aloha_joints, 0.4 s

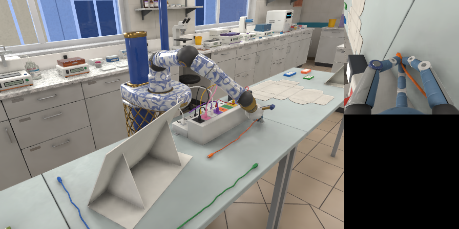R joints 17 72 42 82 12 35 78, 583 269 34, -2 73 -68, 2 -68 -73, 3, tips 0 -11 146, 7 5 147, -7 5 147. Torso joints 582. Base. Camera 1106 -790 593, -70 58 -42, 66 75 -4
[0.298, 1.257, 0.740, 1.423, 0.214, 0.613, 1.357, 0.02, 0.000, -0.011, 0.146, 0.007, 0.005, 0.147, -0.007, 0.005, 0.147, 0.582, 0.000, 0.000, 0.000]

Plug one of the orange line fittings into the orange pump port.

[0.278, 1.154, 0.704, 1.457, 0.211, 0.628, 1.415, 0.00, 0.000, -0.006, 0.144, 0.006, 0.000, 0.145, -0.006, 0.000, 0.145, 0.582, 0.000, 0.000, 0.000]
